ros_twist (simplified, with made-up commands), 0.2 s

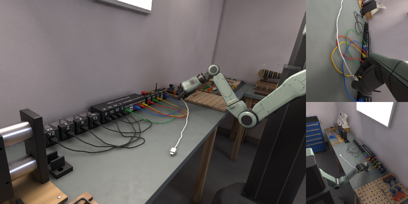R 50 -628 69, -24 -52 -82, 91 -41 -1, 3, tips 20 42 148, 21 74 151, 8 54 76, -13 51 68. Base. Camera 1136 -160 425, -80 -51 -33, -56 82 9

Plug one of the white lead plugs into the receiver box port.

twist: {linear: {x: -0.044, y: -0.146, z: -0.012}, angular: {x: 0.01, y: 0.00, z: 0.94}}
gripper: {position: 0.000}
thumb: {thumb_x: 0.000, thumb_y: 0.000, thumb_z: 0.000}
index: {index_x: 0.000, index_y: 0.000, index_z: 0.000}
middle: {middle_x: 0.000, middle_y: 0.000, middle_z: 0.000}
ring: {ring_x: 0.000, ring_y: 0.000, ring_z: 0.000}
cmd_vel: {linear: {x: 0.000, y: 0.000}, angular: {z: 0.00}}
